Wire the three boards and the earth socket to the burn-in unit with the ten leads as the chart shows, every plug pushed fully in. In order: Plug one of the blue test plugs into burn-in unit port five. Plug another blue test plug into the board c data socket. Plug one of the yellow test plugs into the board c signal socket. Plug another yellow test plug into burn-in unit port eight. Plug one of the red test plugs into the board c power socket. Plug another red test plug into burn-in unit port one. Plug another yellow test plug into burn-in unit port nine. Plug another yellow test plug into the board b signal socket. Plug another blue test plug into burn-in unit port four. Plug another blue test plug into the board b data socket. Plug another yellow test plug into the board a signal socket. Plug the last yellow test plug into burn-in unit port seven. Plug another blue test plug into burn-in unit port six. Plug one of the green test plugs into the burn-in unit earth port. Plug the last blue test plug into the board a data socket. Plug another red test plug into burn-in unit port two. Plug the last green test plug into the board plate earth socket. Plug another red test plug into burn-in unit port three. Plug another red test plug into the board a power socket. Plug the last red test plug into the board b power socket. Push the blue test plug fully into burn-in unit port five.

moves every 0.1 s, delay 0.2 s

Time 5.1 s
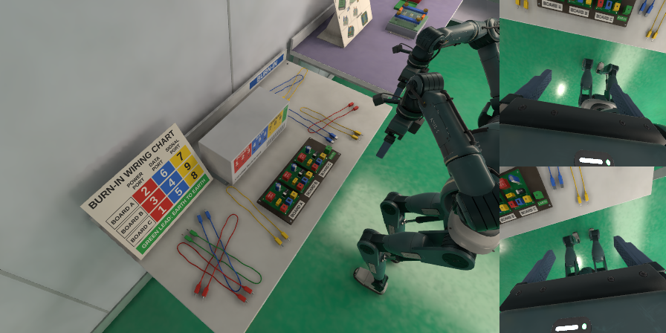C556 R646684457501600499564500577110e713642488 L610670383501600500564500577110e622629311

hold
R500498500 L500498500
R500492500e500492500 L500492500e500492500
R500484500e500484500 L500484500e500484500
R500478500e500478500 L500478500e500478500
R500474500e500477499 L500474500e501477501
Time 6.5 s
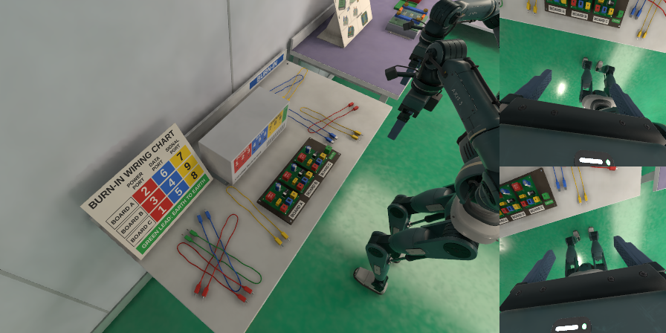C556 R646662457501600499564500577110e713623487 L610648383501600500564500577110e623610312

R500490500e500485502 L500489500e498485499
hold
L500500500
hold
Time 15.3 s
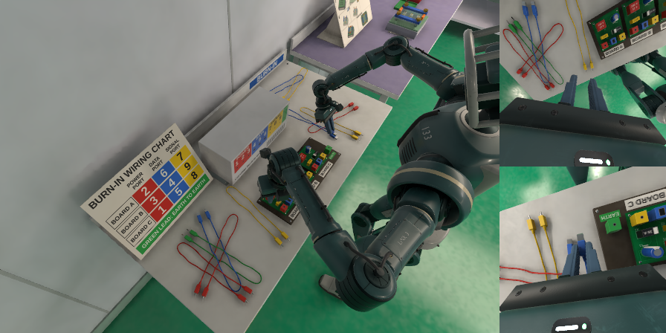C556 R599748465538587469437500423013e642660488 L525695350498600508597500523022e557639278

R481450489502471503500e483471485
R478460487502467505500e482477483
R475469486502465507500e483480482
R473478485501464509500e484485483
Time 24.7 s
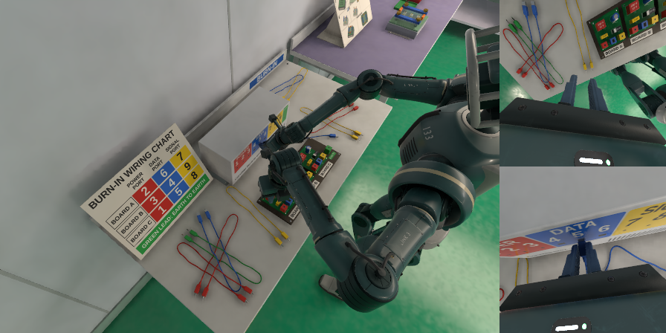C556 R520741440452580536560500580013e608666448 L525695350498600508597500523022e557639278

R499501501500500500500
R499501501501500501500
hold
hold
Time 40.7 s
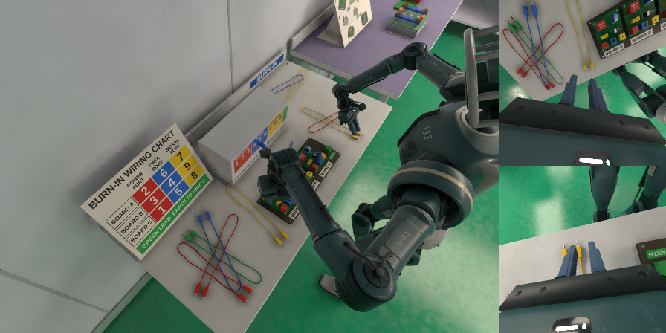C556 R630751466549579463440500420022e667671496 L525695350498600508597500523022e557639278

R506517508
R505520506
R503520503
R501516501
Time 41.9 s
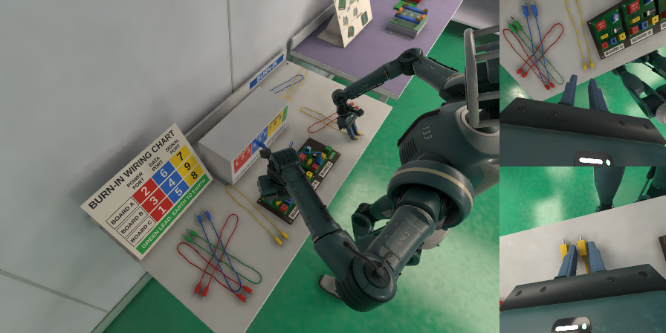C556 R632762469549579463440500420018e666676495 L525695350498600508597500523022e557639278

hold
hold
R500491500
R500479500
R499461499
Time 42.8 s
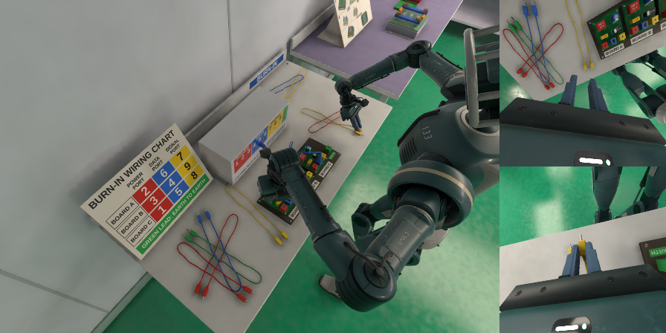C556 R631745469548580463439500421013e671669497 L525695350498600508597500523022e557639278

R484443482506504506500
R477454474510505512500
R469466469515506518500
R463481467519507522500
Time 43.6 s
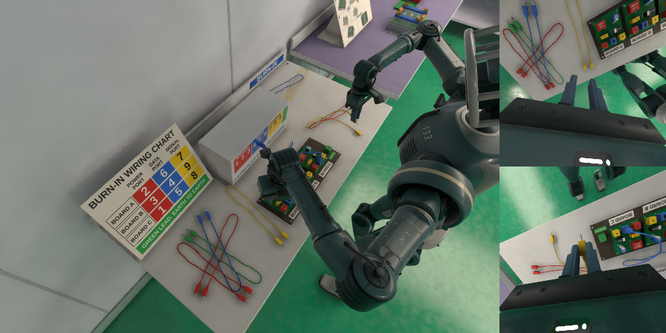C556 R610713449508599494428501431013e667650497 L525695350498600508597500523022e557639278

R467515478527505524500e435495471
R474526478526505523500e429507459
R481536478525505521500
R488545480523504519500
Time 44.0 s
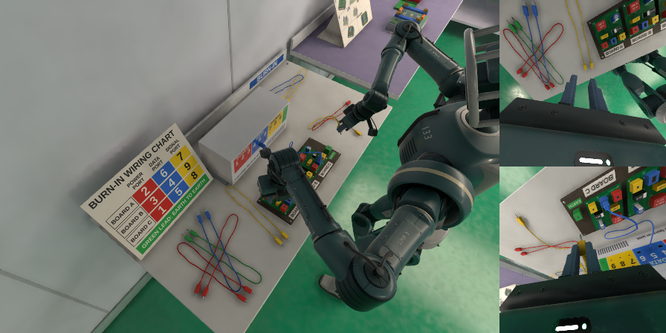C556 R595718440475591533422501437013e644646488 L525695350498600508597500523022e557639278

R494549484520503516500
R495545494515503512500
R493537504511502508500
R492523510507501504500
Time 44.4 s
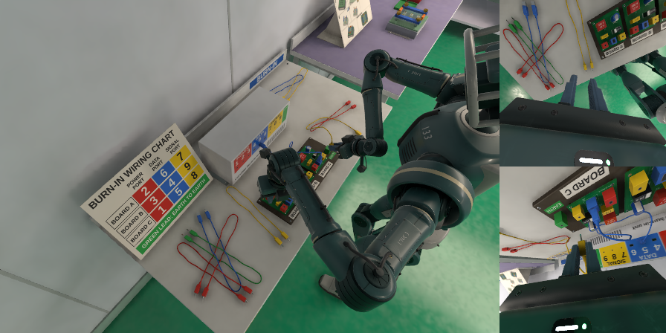C556 R590736432457568560419500442013e618660467 L525695350498600508597500523022e557639278

R493511511e499502498
R496504507
hold
R500500501500500500500
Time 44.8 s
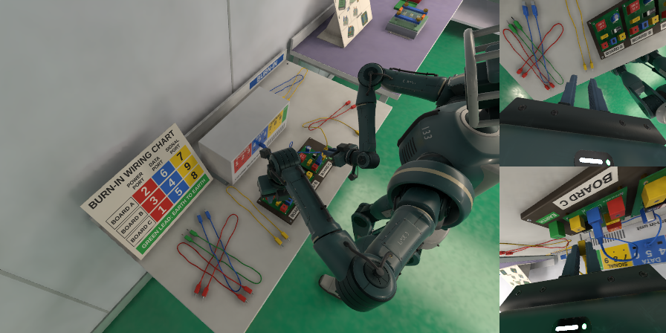C556 R587745436454560566418500443013e615669461 L525695350498600508597500523022e557639278

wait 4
R500501500
R501503501
R501504501
R501505500
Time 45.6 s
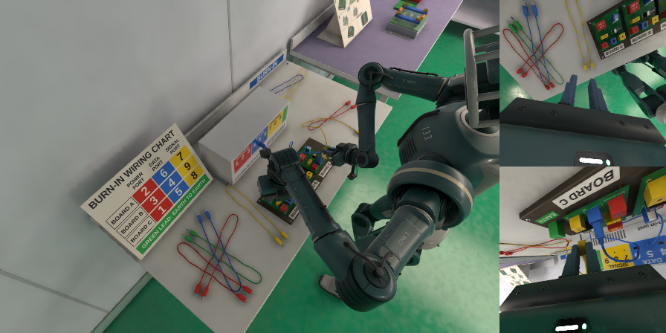C556 R587745436454560566418500443013e615668461 L525695350498600508597500523022e557639278

R500505500
R500505500
R500505500
R500506500
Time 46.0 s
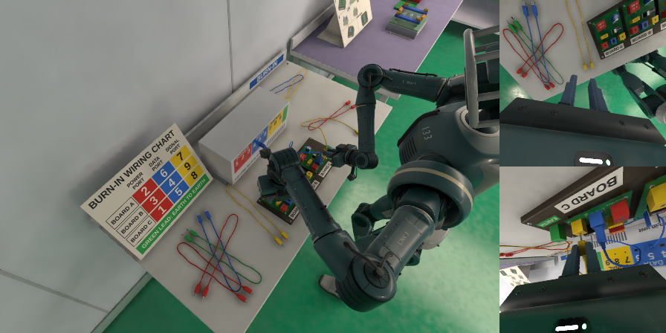C556 R587747436454560566418500443013e615670461 L525695350498600508597500523022e557639278

R500506501
R500507501499500499500
R500507500
R500508500
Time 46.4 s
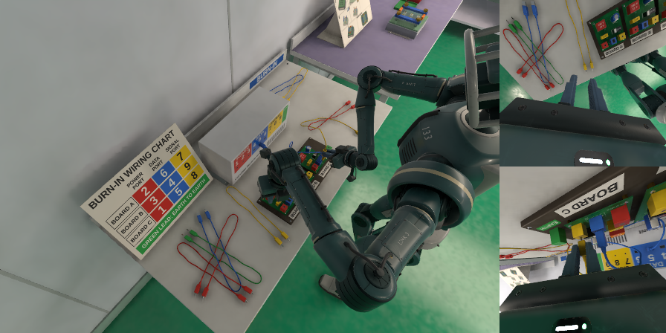C556 R587749436454560566418500443013e615671460 L525695350498600508597500523022e557639278

R500510501498500499500
R500511501
R500509500
hold
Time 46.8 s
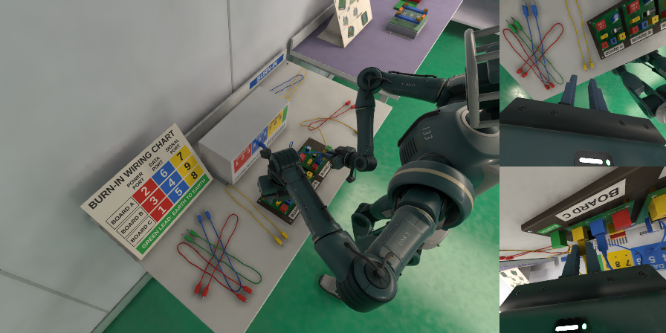C556 R587751436454560566418500443013e615672460 L525695350498600508597500523022e557639278

hold
R500504500498500498500
R500501500498500498510
R500500500498500499509
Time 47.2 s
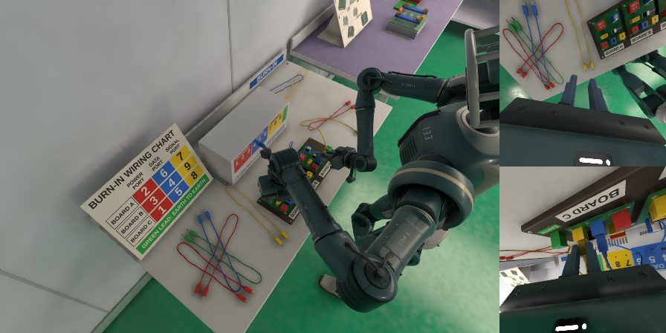C556 R587751436454559566418500443013e615673460 L525695350498600508597500523022e557639278

hold
hold
R500499499
R503493496
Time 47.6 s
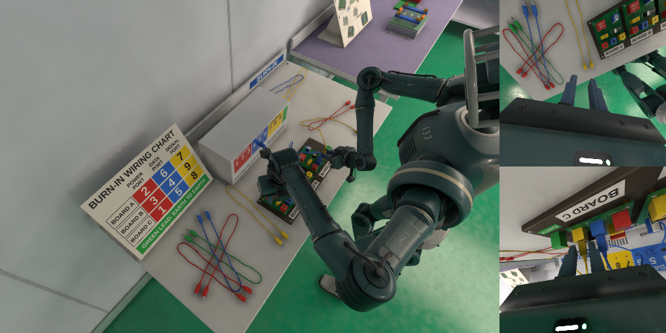C556 R587751436455561565418500443022e615672460 L525695350498600508597500523022e557640278

R506484492499500499500
R508468490497499497500e500479506
R508454493495499496500e504467514
R506448502490498493500e517457530
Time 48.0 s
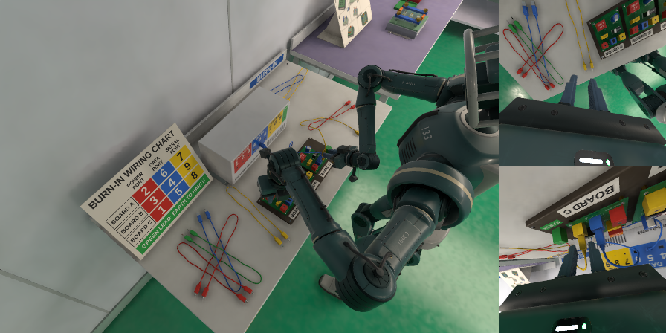C556 R589746434455562564418500443022e615671461 L525695350498600508597500523022e557639278

R505449513486498489500e533453542
R507454521482497485500e551453552
R512461525479496483500
R521471525476495481500
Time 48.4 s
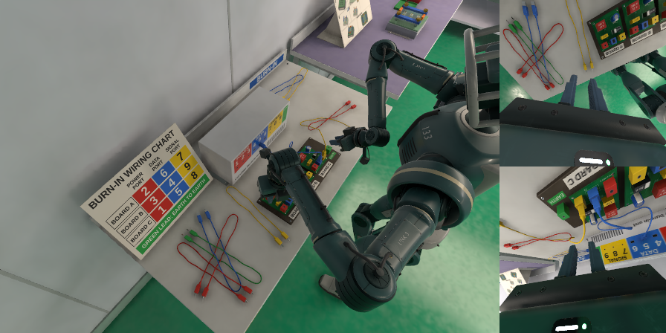C556 R591725436463577551420501440022e622654472 L525695350498600508597500523022e557639278

R530480524475495480500
R537489524475495479500
R540495524475494478500
R542499526476493478500
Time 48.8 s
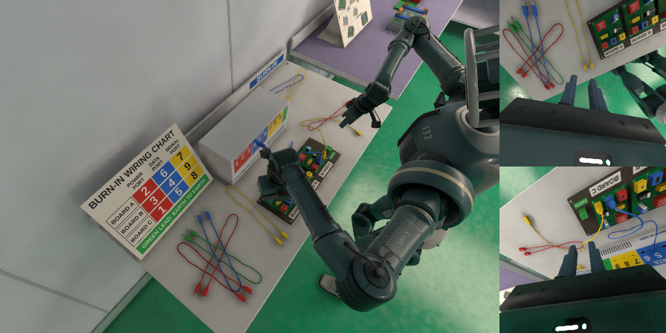C556 R602713446485597519424500435022e651643492 L525695350498600508597500523022e557639277

R542502530478493478500
R540509533481493478500
R538518535483493480500
R532532532487493484500
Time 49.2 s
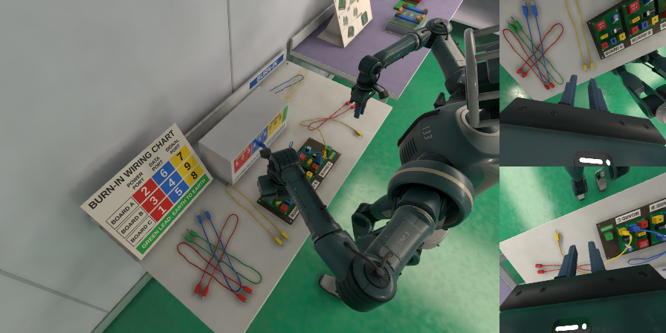C556 R619713458515598484431499428022e676648498 L525695350498600509597500523022e557639277

R525545526491494489500e503517501
R517553519496495493500e494518500
R511556513498496496500e491518500
R507551508
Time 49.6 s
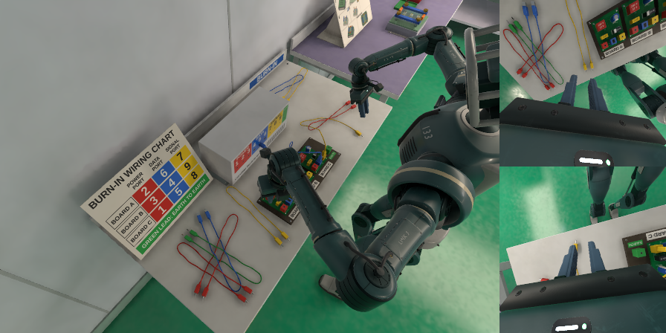C556 R631728470537588470437499422022e682656499 L525695350498600508597500523022e557639277

R504542505
R502529502
R500518500
R499508500
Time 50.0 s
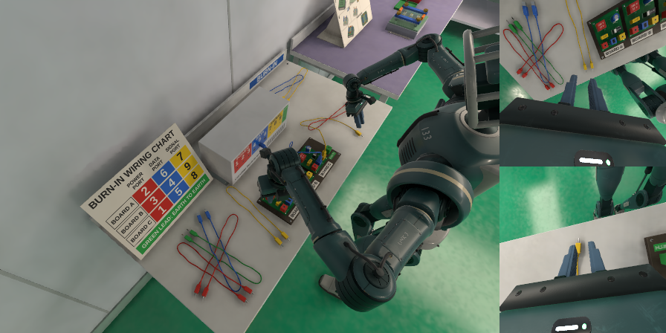C556 R634746473540587469439500421022e678663498 L525695350498600508597500523022e557640278

hold
R500500500500500500500
hold
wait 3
R503504503500508500500
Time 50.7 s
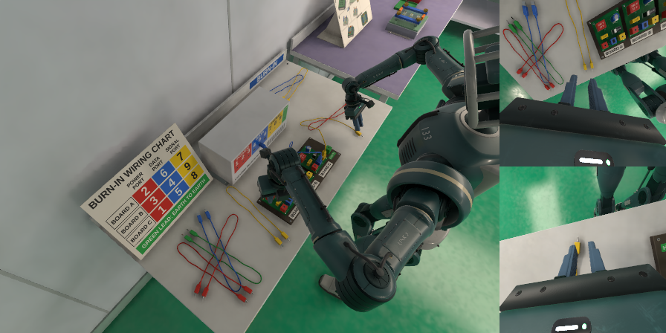C556 R634751473540587470439500421022e677666498 L525695350498600508597500523022e557640278

R507509507500515500500
R509516508500518500500
R507520507500516500500
R505521504500510500500
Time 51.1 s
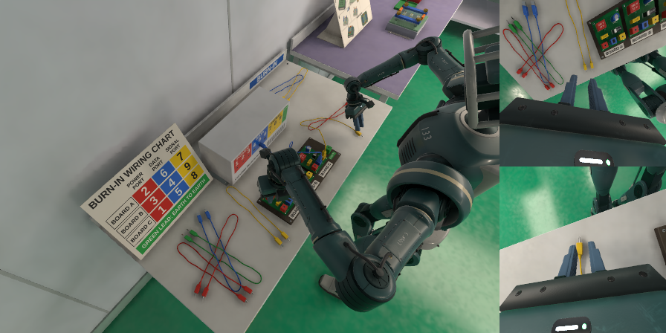C556 R636753474536587466431500427022e680666498 L525695350498600508597500523022e557640278

R502518502500505500500
R500512500
R499507500
R500503500
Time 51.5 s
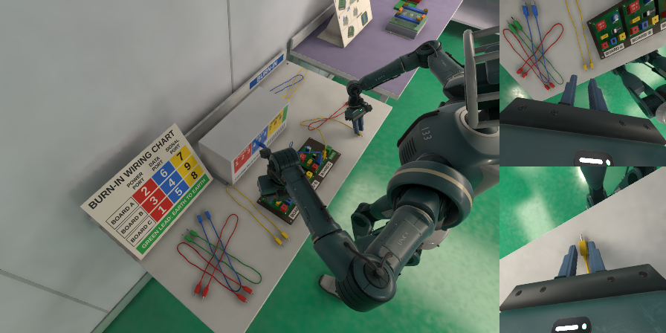C556 R638761476530587460420500440022e682670498 L525695350498600508597500523022e557640278

R500501500
hold
R500500500500500500478
hold
hold
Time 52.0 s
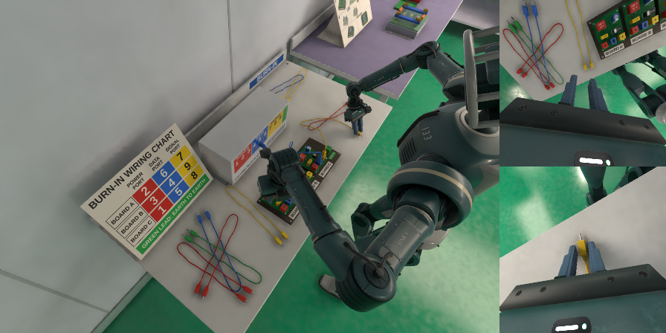C556 R638763476530587460420500440022e681671498 L525695350498600508597500523022e557640278

hold
hold
hold
R500491500500499500500
R499480500
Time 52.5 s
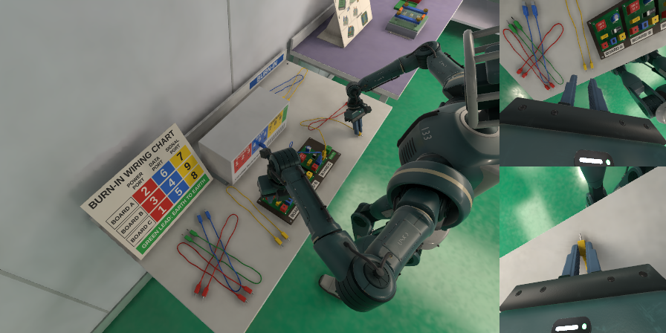C556 R638763476530587460420500440013e681671498 L525695350498600508597500523022e557640278

R497463500500496500500
R495450498500493500500e505478502
R490442497501487500500e499476502
R485442496501482501500e491476502
